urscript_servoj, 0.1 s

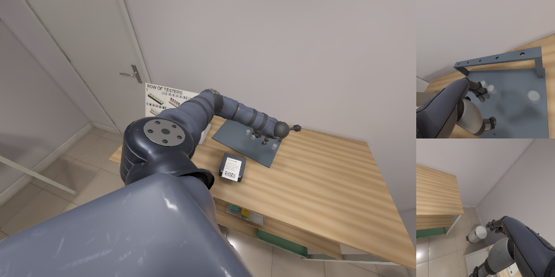R joints -51 82 99 121 95 -99 23, 352 -437 525, 0 0 -100, 100 0 0, 96, tips 15 -12 123, 21 106 124, 4 106 125, -13 107 122, -28 104 102. L joints 63 46 -88 81 -142 84 -62, 581 378 100, 3 -1 -100, -32 -95 0, 40, tips 15 -19 124, 23 -74 125, 6 -74 125, -10 -40 66, -22 -39 59. Torso joints 859. Base. Head 63 51. Camera 85 68 725, 29 56 -77, 89 -46 0
servoj([-0.8967, 1.4316, 1.7289, 2.1090, 1.6637, -1.7321, 0.4061]) # right
rq_move(0) # right
set_thumb([0.015, -0.012, 0.123]) # right
set_index([0.021, 0.106, 0.124]) # right
set_middle([0.004, 0.106, 0.125]) # right
set_ring([-0.013, 0.107, 0.122]) # right
set_little([-0.028, 0.104, 0.102]) # right
servoj([1.0913, 0.7967, -1.5342, 1.4103, -2.4839, 1.4616, -1.0823]) # left
rq_move(148) # left
set_thumb([0.015, -0.019, 0.124]) # left
set_index([0.023, -0.074, 0.125]) # left
set_middle([0.006, -0.074, 0.125]) # left
set_ring([-0.010, -0.040, 0.066]) # left
set_little([-0.022, -0.039, 0.059]) # left
set_torso([0.859])
set_base([0.000, 0.000, 0.0000])
set_head([1.0936, 0.8856])

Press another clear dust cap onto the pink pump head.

servoj([1.1195, 0.6594, -1.5459, 1.1999, -2.4843, 1.3541, -1.2282]) # left
rq_move(146) # left
set_middle([0.006, -0.074, 0.126]) # left
set_ring([-0.010, -0.040, 0.065]) # left
set_little([-0.021, -0.039, 0.059]) # left
set_base([0.000, 0.000, 0.0001])
set_head([1.0915, 0.8854])
